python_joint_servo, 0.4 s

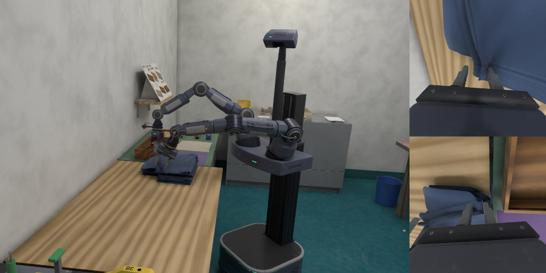R joints 15 52 -15 63 6 55 10, 597 -397 95, 13 16 -98, -60 -77 -21, 26. L joints -18 88 37 34 -61 54 -81, 671 -171 82, 32 -25 -91, -72 56 -41, 44. Torso joints 554. Base. Camera 1374 1363 716, -52 -81 -26, -84 53 4
right.servo_j([0.270, 0.899, -0.256, 1.094, 0.102, 0.968, 0.181])
right.gripper.move(0.026)
left.servo_j([-0.321, 1.543, 0.642, 0.600, -1.061, 0.943, -1.418])
left.gripper.move(0.044)
torso.move(0.554)
base.move(0.000, 0.000, 0.000)

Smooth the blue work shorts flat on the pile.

right.servo_j([0.248, 0.835, -0.264, 1.109, 0.092, 1.018, 0.194])
left.servo_j([-0.314, 1.550, 0.634, 0.612, -1.080, 0.851, -1.402])
